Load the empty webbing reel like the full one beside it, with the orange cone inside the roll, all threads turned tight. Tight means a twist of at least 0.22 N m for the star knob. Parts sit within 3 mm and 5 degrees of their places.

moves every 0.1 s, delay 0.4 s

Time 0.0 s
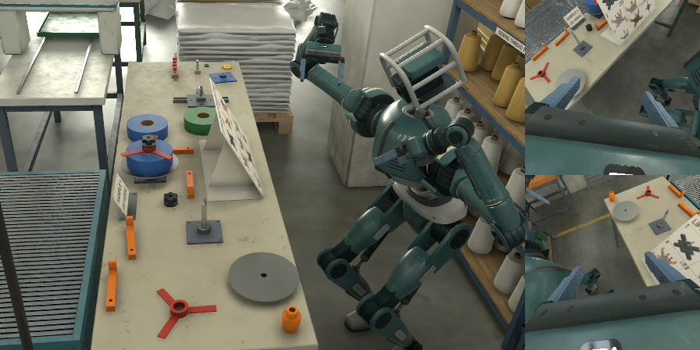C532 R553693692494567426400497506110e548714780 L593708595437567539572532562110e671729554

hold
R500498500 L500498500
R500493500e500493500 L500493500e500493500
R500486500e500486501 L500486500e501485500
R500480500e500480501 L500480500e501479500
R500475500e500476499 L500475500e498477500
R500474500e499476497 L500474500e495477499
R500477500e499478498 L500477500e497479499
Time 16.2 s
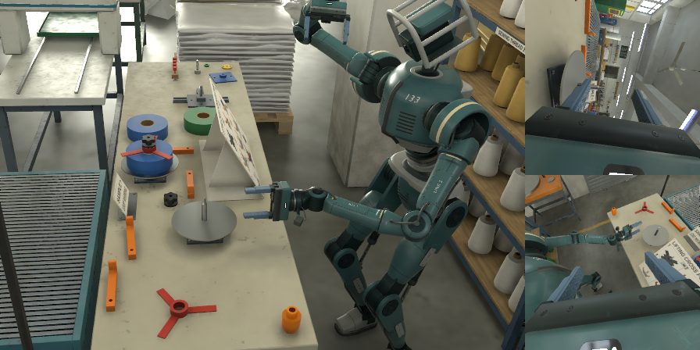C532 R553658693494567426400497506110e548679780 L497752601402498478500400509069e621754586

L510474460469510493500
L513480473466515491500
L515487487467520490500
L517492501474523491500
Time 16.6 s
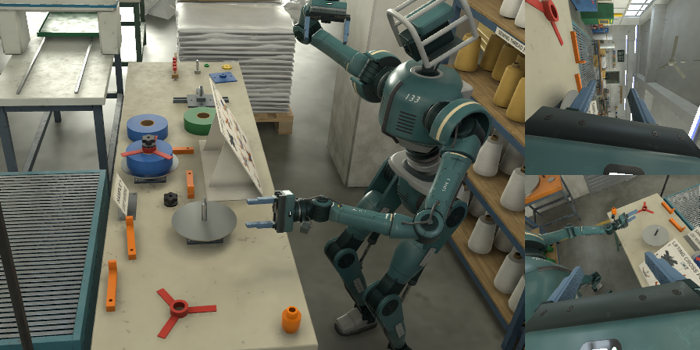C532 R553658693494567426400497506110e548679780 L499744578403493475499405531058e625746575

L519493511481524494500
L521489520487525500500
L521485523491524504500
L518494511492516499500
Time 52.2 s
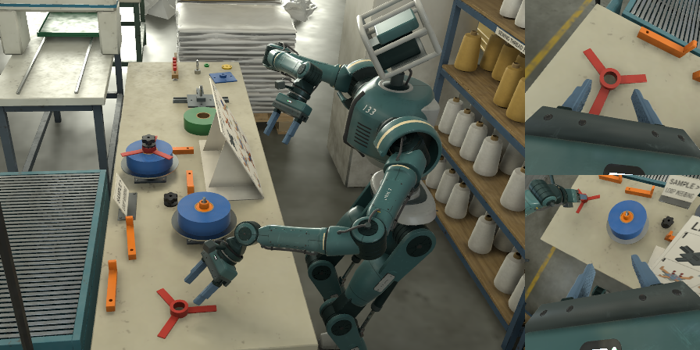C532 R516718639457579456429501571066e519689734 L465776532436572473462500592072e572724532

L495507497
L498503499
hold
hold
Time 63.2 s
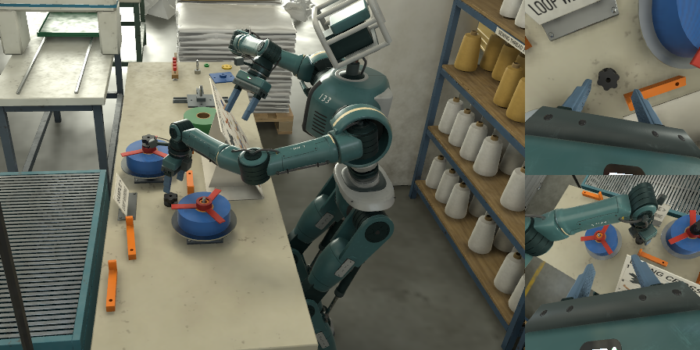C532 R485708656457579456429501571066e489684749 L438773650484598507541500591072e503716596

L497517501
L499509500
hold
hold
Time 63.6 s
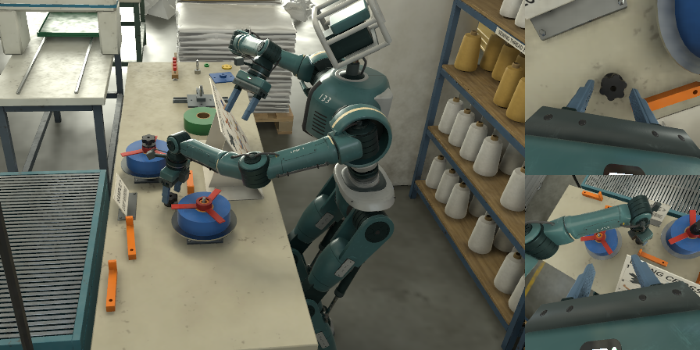C532 R485708656457579456429501571066e489684749 L436784649485599507541500591064e503720598

hold
L500500501500500500472
hold
hold
hold
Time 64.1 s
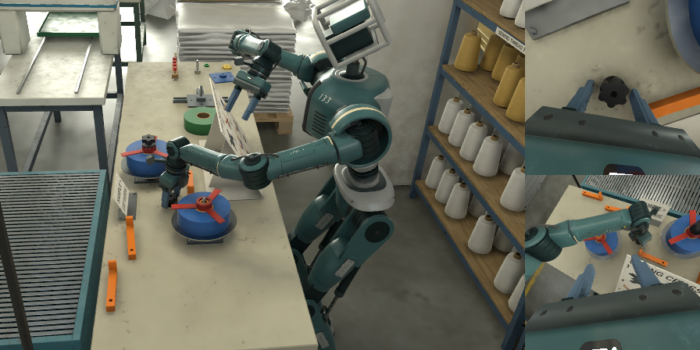C532 R485708656457579456429501571066e489684749 L436787649484598507541500591064e504722600

hold
hold
L500495500
L500487499
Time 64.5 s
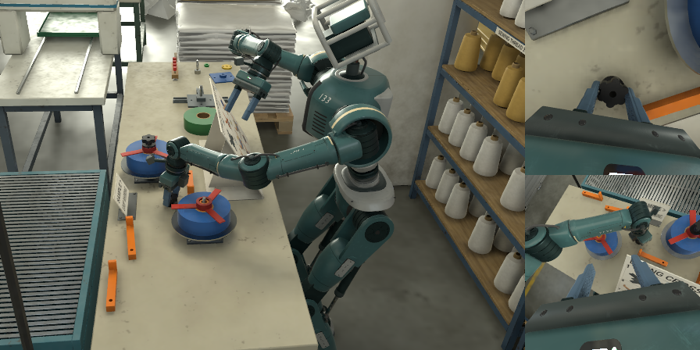C532 R485708656457579456429501571066e489684749 L436787649484598507541500591045e503722600

L502475497
L506463494500499500500
L511454491500498500500
L516451487500497500500
L520452483500496499500
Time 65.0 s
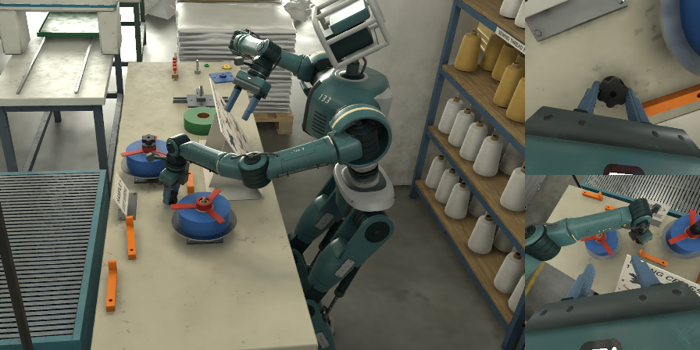C532 R485708656457579456429501571066e489684749 L436784649484598507541500591044e503721599

L523454480500495499500
L526457478500495499500
L530461475500494500500
L534469471499493500500
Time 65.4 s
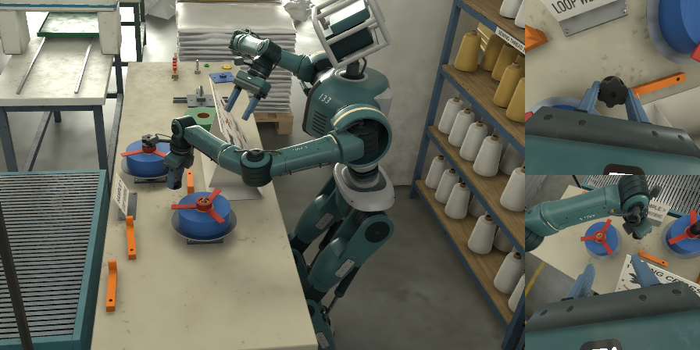C532 R485708656457579456429501571066e489684749 L441764644483598507538500593044e504713590

L538478468499492499500
L541488466500492499500
L541497465500492499500
L538506468500492499500
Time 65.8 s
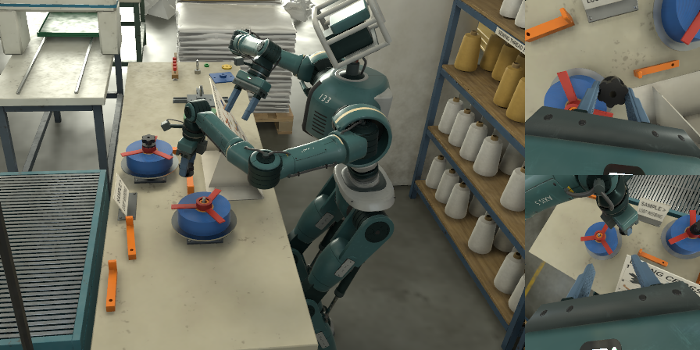C532 R485708656457579456429501571066e489684749 L452747634482598505530500595044e509706576

L532513473500493499500
L522516481500496499500
L512514490500498499500
L504510497
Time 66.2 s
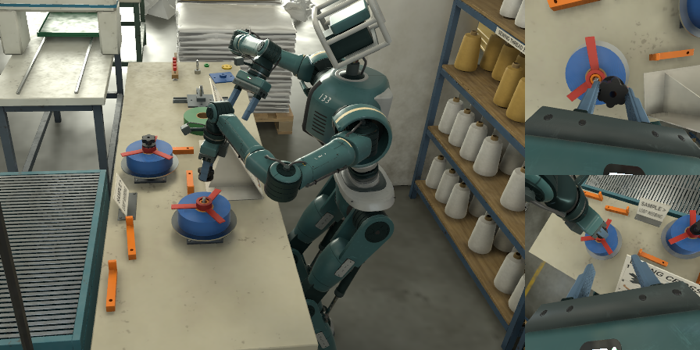C532 R485708656457579456429501571066e489684749 L469742619482598503518500598044e520704560

L501506499
L500503500
hold
L500501500
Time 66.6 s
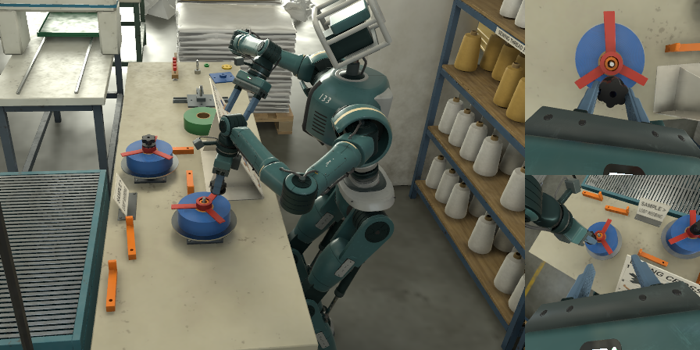C532 R485708656457579456429501571066e489684749 L477748612483598502513500599044e530707551

hold
L500500500
hold
hold
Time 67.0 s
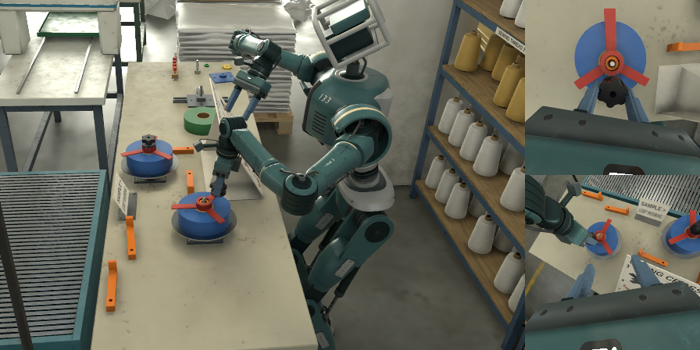C532 R485708656457579456429501571066e489684749 L477749612483599502513500599044e530707551

L492501499
L484502498501500501500
L478503498
L477504498501500501500
L483506499
L491508499
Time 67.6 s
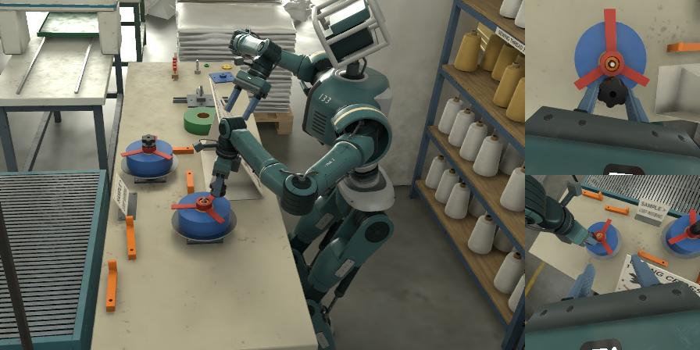C532 R485708656457579456429501571066e489684749 L475750612483599502513500599044e529708552

L497509500
L500508500
L501507500
L500506500
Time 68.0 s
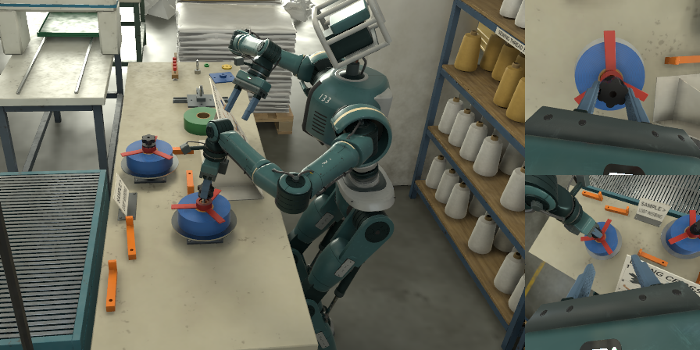C532 R485708656457579456429501571066e489684749 L467752612482598504513499599044e526709554

hold
L500502499
hold
hold
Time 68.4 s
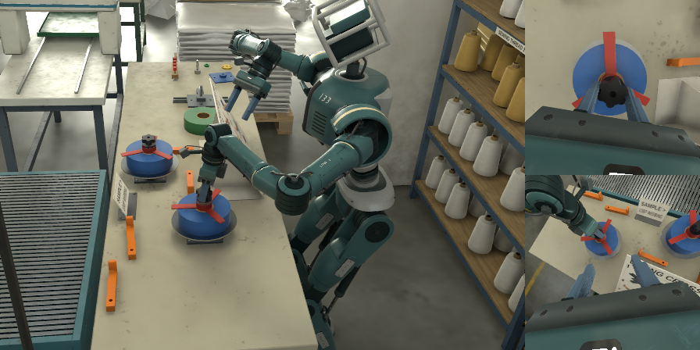C532 R485708656457579456429501571066e489684749 L466755612482598504513499599044e526710554

L500500500
hold
hold
hold
L500500500500500500520
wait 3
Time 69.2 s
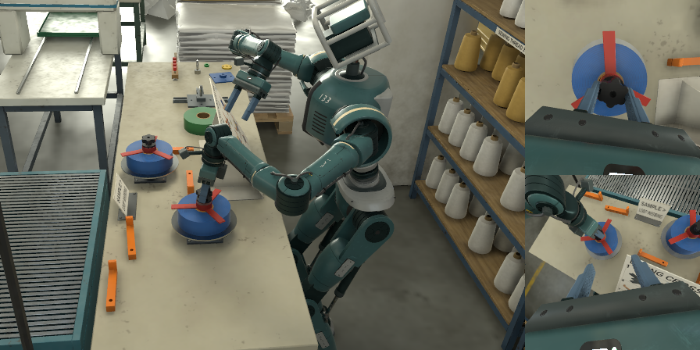C532 R485708656457579456429501571066e489684749 L466755612482598504513499599044e526710554

L500501500500500496500
L501501499498500487500
L501501499498492483500
L501500500500473488500
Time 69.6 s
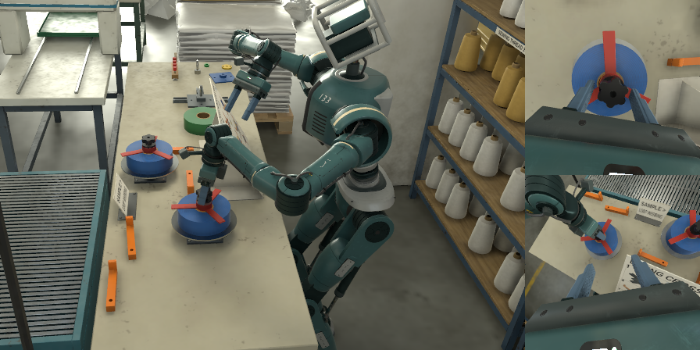C532 R485708656457579456429501571066e489684749 L466755612482598504513499599064e526710554

L501500500500457496500
L500500500500450499500
L500500500500449499500
L500501500500449499500
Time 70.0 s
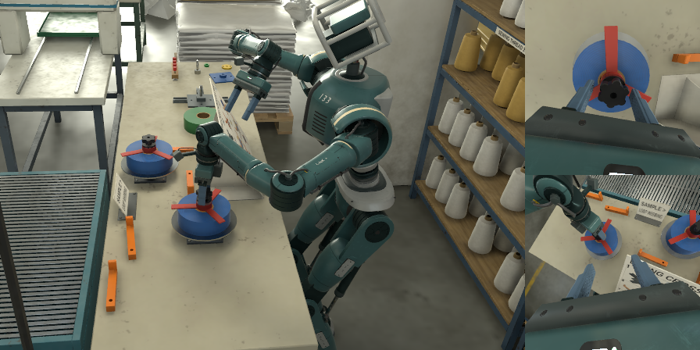C532 R485708656457579456429501571066e489684749 L466756612497600501509499600064e522710559

L500501500500449499500
L500500500501449500500
L500499500500449500500
L500500500500449499500
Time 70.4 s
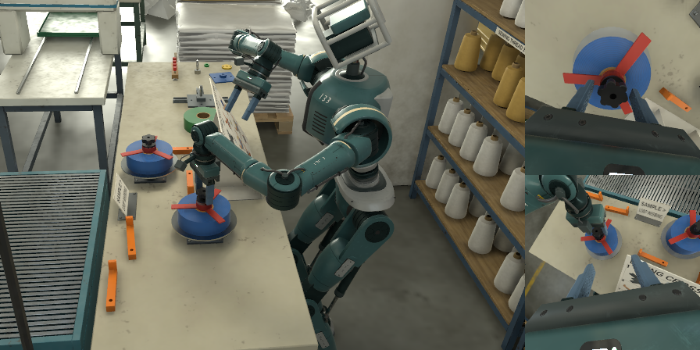C532 R486708656457579456429501571066e489684749 L467756612500600500451500587064e521711560

L500500500500453499500
L500500500501462499500
L500500500501474500500
L500500500500487500500
